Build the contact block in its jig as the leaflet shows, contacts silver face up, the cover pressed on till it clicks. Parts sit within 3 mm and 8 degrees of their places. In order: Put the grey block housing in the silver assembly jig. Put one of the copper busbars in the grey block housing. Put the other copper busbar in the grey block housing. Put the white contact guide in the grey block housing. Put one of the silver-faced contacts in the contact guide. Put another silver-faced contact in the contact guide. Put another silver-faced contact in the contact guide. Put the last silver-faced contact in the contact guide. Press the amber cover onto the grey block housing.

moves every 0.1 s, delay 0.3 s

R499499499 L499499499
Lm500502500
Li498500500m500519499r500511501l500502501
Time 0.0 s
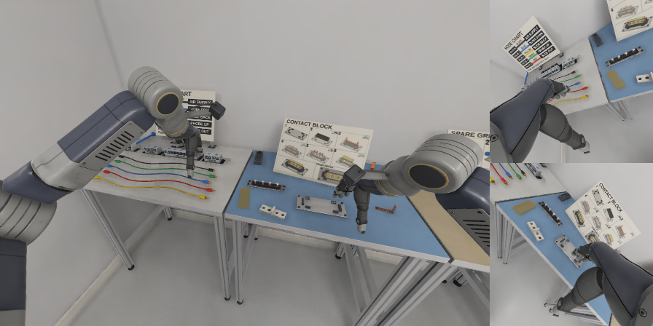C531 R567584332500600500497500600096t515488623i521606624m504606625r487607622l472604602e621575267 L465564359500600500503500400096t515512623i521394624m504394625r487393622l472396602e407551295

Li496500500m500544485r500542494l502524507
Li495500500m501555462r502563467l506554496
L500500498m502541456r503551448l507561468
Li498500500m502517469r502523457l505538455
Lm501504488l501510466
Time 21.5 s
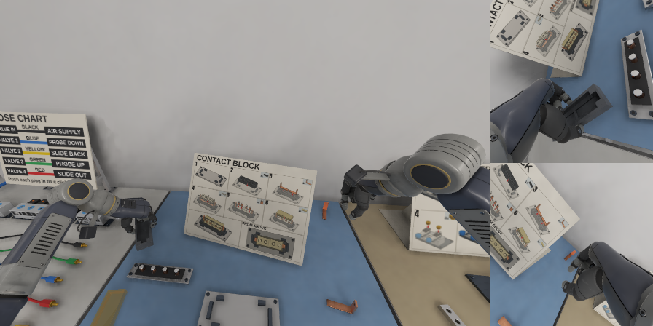C531 R568583332500600500497500600009t515529624i515564626m506544574r490540566l478539559e622575267 L419624349489598515413498450026t515484624i515430625m506457567r490460560l479460554e391603262

L555497463499479501500m500499498r500499499l500499498
L555497463499479501500
L555497463498479501500
L555498464498479501500m500499499r499499499
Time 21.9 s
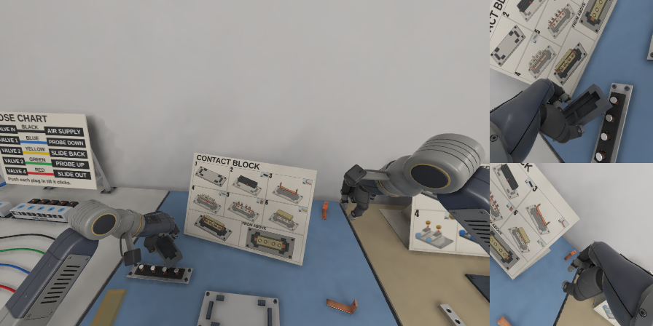C531 R568583332500600500497500600009t515529624i515564626m506544574r490540566l478539559e621575267 L443622333485598510432497427026t515484624i515430625m506457564r490459557l478459552e395612256

L554498464498480502500e540491555
L549499467498483501500e539479557
L542500472498486501500e529457559
L537501474498488501500e528437559
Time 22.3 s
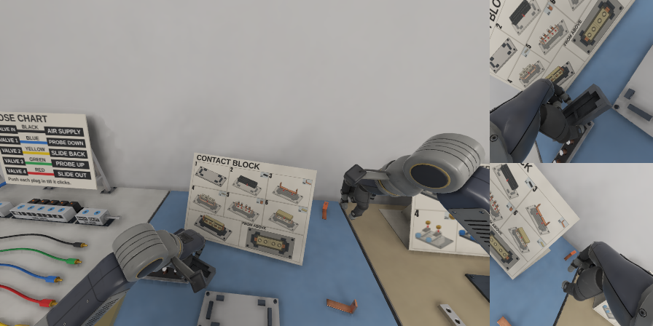C531 R568583332500600500497500600009t515529624i515564626m506544574r490540566l478539559e621575267 L467621317481598503458495409027t515484624i515430625m506455563r490458556l478458551e406614270

L536505475498489500500e537438549
L537512474498489500500e549454535
L527513481498492500500e539473519
L512511491498496500500e516487507
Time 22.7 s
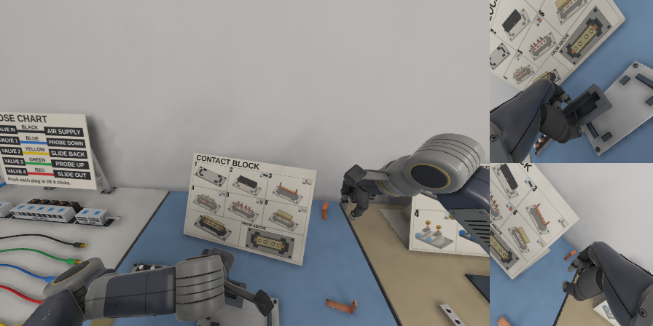C531 R568583332500600500497500600009t515529624i515564626m506544574r490540566l478539559e621575267 L486622304478598497479492403027t515484624i515430625m506455562r490458556l478458551e420597295

L502507497e501494502
Le498499500
L499499499500500499500
hold
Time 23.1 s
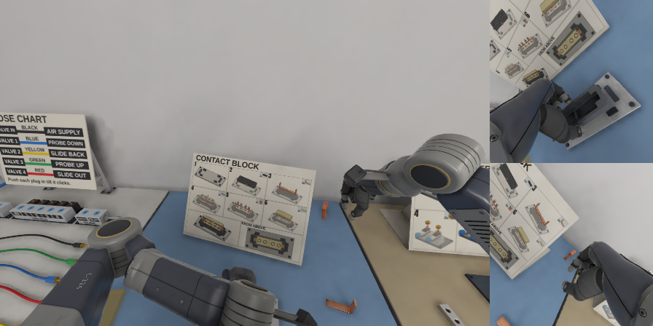C531 R567584332500600500497500600009t515529624i515564626m506544574r490540566l478539559e621575267 L497627296478597492490490401027t515484624i515430625m506455562r490458556l478458551e435583305

L500499499
L499502500e498497500
L498504502e495494501
L498505502e497492501
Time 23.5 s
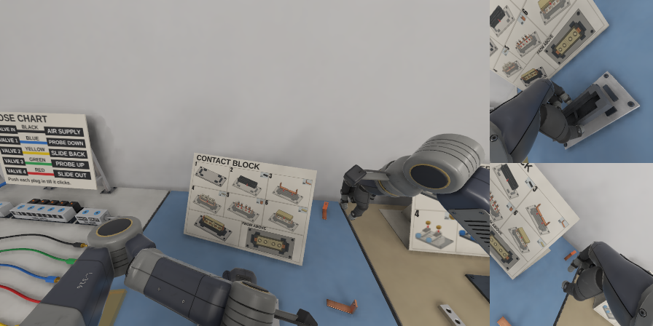C531 R568583332500600500497500600009t515529624i515564626m506544574r490540566l478539559e621575267 L498628296479597492491489401027t515484624i515430625m506455562r490458556l478458551e435583305

L499505500e498491502
L499504499e499492502
L500503499e499492502
L500503499e500491502
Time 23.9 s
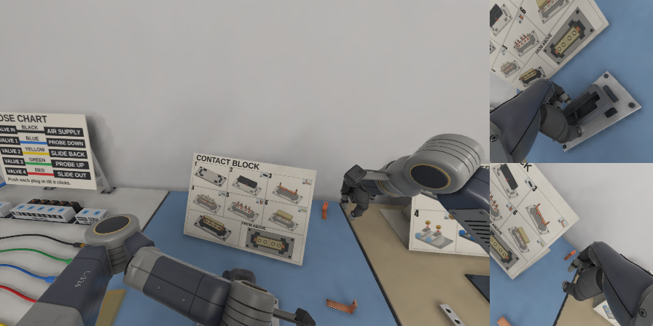C531 R568583332500600500497500600009t515529624i515564626m506544574r490540566l478539559e621575267 L497629297479597492491489401027t515484624i515430625m506455562r490458556l478458551e434581306

L501501499500500499500e500490502
L501501499500500498500e499492501
L500501499500500497500e493493501
L498501500500500497500e493491500
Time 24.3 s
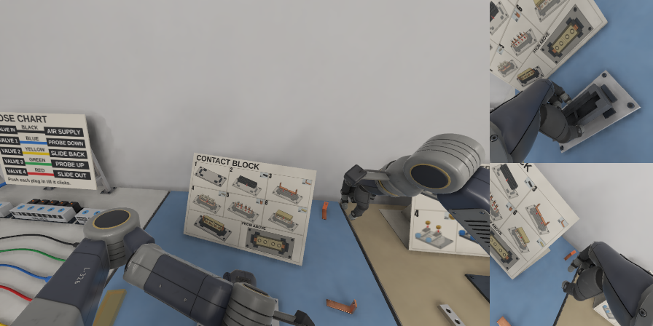C531 R568583332500600500497500600009t515529624i515564626m506544574r490540566l478539559e621575267 L497631297479597492490489401027t515484624i515430625m506455562r490458556l478458551e435577306

L499500501501500498500e496490501
L499500500503500500500e504493501
L499500498506500500500e506496502
L499501497507500499500t501470492r500499500
